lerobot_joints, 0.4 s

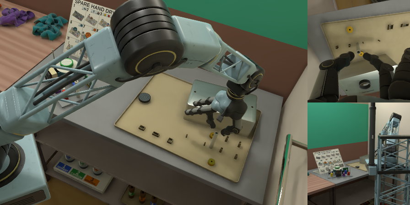R joints 25 46 29 88 -22 54 -107, 798 -75 984, -3 5 -100, -45 89 5, 24, tips 0 -25 176, 30 125 157, 0 23 178, -30 125 157. Torso joints 551. Base. Camera 196 -561 1823, 37 59 -72, 89 -44 9
{"j1.pos": 25.4, "j2.pos": 46.4, "j3.pos": 28.7, "j4.pos": 87.5, "j5.pos": -22.4, "j6.pos": 53.8, "j7.pos": -107.3, "grip.pos": 16, "thumb_x.pos": 0.0, "thumb_y.pos": -24.9, "thumb_z.pos": 175.9, "index_x.pos": 30.3, "index_y.pos": 124.9, "index_z.pos": 156.9, "middle_x.pos": 0.0, "middle_y.pos": 22.8, "middle_z.pos": 178.1, "ring_x.pos": -30.3, "ring_y.pos": 124.5, "ring_z.pos": 157.0, "t1.pos": 551.4, "forward.pos": 0.0, "left.pos": 0.0, "turn_left.pos": 0.0}

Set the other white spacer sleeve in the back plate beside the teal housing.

{"j1.pos": 25.1, "j2.pos": 47.7, "j3.pos": 28.1, "j4.pos": 87.9, "j5.pos": -23.0, "j6.pos": 52.1, "j7.pos": -106.9, "grip.pos": 16, "thumb_x.pos": 0.0, "thumb_y.pos": -25.0, "thumb_z.pos": 175.9, "index_x.pos": 30.3, "index_y.pos": 124.2, "index_z.pos": 156.8, "middle_x.pos": 0.0, "middle_y.pos": 23.0, "middle_z.pos": 178.0, "ring_x.pos": -30.3, "ring_y.pos": 124.3, "ring_z.pos": 157.1, "t1.pos": 551.4, "forward.pos": 0.1, "left.pos": 0.0, "turn_left.pos": 0.0}
